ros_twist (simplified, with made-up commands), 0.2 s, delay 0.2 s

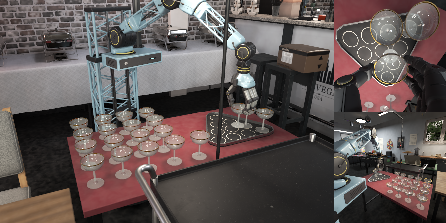R 877 157 159, -1 0 -100, 100 1 -1, 81, tips 0 -51 176, 30 43 179, 0 54 178, -30 45 179. Base. Camera 1633 -997 689, -70 61 -39, 66 75 -1

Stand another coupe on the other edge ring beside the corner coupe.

twist: {linear: {x: 0.048, y: 0.023, z: -0.037}, angular: {x: 0.00, y: 0.00, z: 0.00}}
gripper: {position: 0.066}
thumb: {thumb_x: 0.000, thumb_y: 0.000, thumb_z: 0.000}
index: {index_x: 0.000, index_y: 0.000, index_z: 0.000}
middle: {middle_x: 0.000, middle_y: 0.000, middle_z: 0.000}
ring: {ring_x: 0.000, ring_y: 0.000, ring_z: 0.000}
cmd_vel: {linear: {x: 0.000, y: 0.000}, angular: {z: 0.00}}
